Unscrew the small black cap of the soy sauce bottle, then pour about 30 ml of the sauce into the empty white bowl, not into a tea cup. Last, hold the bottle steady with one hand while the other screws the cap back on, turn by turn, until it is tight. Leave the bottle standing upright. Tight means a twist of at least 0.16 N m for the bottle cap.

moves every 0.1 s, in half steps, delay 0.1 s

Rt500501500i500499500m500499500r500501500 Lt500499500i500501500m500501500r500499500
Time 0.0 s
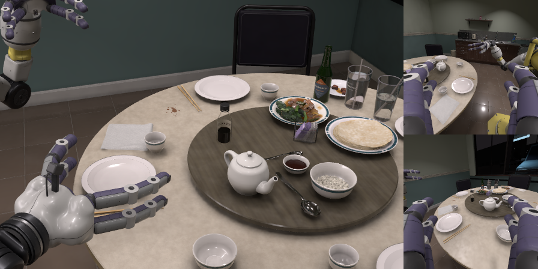C533 R452658458543512589589510455202t529383735i529616735m471616735r471384735e346739355 L377634623547515413412497452202t529617735i529383734m471383734r471617734e304734695

R500500502502502502500t500512500i500488500m500488500r500512500 L506502499t500488500i500512500m500512500r500488500
R501498504501504504500 L516508499500498500500t500488500i500512500m500512500r500488500
R502496509504508509500t500510499i500490499m500490499r500510499 L536518501500496500500t500490500i500511500m500511500r500489500
R503492515507514516500t500506499i500490499m500490499r500510499 L557528499502496500500t500494500i500511500m500511500r500489500
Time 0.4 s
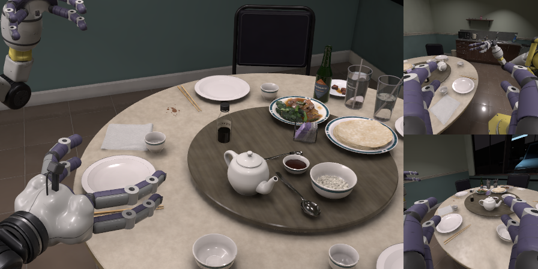C533 R452658459546512588587514453182t529396735i529603735m471604735r471397735e346739354 L381636623548515414413497451182t529604735i529396735m471396735r471604735e304735694

R504492519508518520500t500505500i500489500m500489500r500511500 L576538499502494500500t500495500i500511500m500511500r500489500
R504490523510522522500t500506500i500488500m500488500r500512500 L588544499502492500500t500495500i500511500m500511500r500489500
R503488525509524524500t500508500i500488500m500488500r500512500 L596548500502490502500t500493500i500511500m500511500r500489500
R503488525510524524500t500508500i500488500m500488500r500512500e528490512 L598548499502488502500t500492500i500511500m500511500r500489500
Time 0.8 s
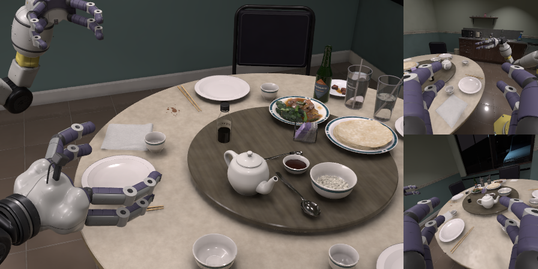C533 R454656463556515582576530443162t529403734i529591735m471591735r471409735e347737353 L397644623550517415414497449163t529598735i529409735m471409735r471591735e306737692

R506488524511522525500t500508500i500488500m500488500r500512500 L596548498504488501500t500492500i500511500m500511500r500489500
R505486525511522525500t500508500i500488500m500488500r500512500 L598548499504486501500t500491500i500511500m500511500r500489500
R505488525509522524500t500509500i500488500m500488500r500512500 L596546500502486500500t500491500i500511500m500511500r500489500e519514475
R505488525509522524500t500510500i500488500m500488500r500512500 L594546500502486500500t500491500i500512500m500512500r500488500e522514472
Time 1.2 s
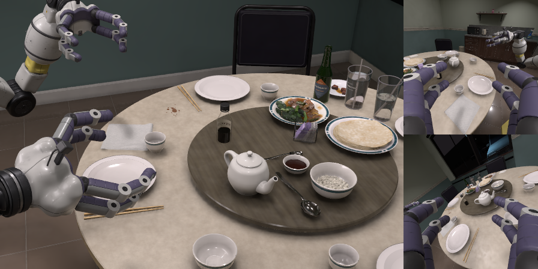C533 R456653468567522571554551433132t529416734i529573734m471573734r471427734e358733358 L422656622555519419418497443134t529584735i529425735m471425735r471575735e312739686

R507488526509522524500t500510500i500488500m500488500r500512500 L596548500502486500500t500491500i500512500m500512500r500488500e521510478
R505486525509522524500t500510500i500488500m500488500r500512500 L596548498502488500500t500490500i500512500m500512500r500488500e521508478
R505486527509522524500t500510500i500488500m500488500r500512500 L598548499504488501500t500490500i500512500m500512500r500488500e525508476
R507486528509522526500t500511500i500488500m500488500r500512500 L598548499504486499500t500491500i500505500m500505500r500495500e527506475
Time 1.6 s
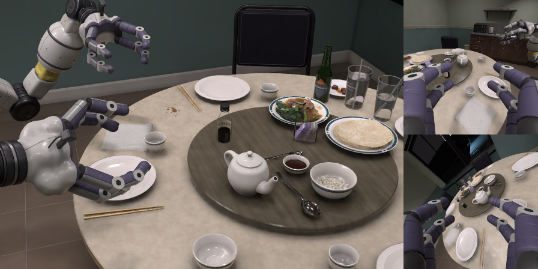C533 R457651473573529561533564430107t529428734i529560734m471560734r471440734e368729365 L441665622559521422421497439110t529573735i529438735m471438735r471562735e317740683

R507488526509522526500t500512500i500488500m500488500r500512500 L594548498502486500500t500489500i500505500m500505500r500495500e523508474
R507486526509522526500t500512500i500488500m500488500r500512500 L596550497502486500500t500489500e526506470
R507486528509522526500t500512500i500488500m500488500r500512500e567440544 L595552492504486501500t500500499e529508469
R507486528509522526500t500512500i500495500m500495500r500505500e560418514 L594554486504486501500t500495499i500511498m500511498r500489498e529508467
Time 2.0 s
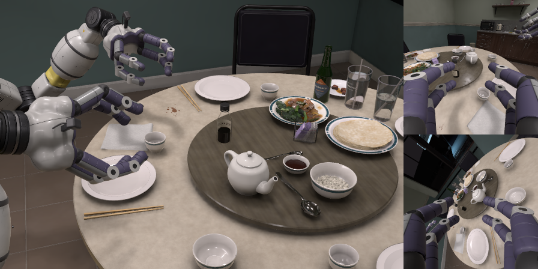C533 R459649479577541550503574433072t529445734i529543734m471543734r471457734e387717379 L465678621564523427425498434091t529560735i529444735m471444735r471556735e327740675

R507486526509522526500t500512500i500495500m500495500r500505500e554404494 L591554483502488498500t500495500i500501500m500501500r500499500e527510465
R508486524511520527500t500512500r500503500e547400491 L588558479502488498500t500492500i500507499m500507499r500493499e526510462
R509486524511520527500t500501499i500495499m500495499r500505499e542400494 L587562472502486500500t500498501i500495501m500495501r500505501e525512458
R508486524509520526500t500507498i500485497m500485497r500515497e537404499 L578562466502488500500e523514456
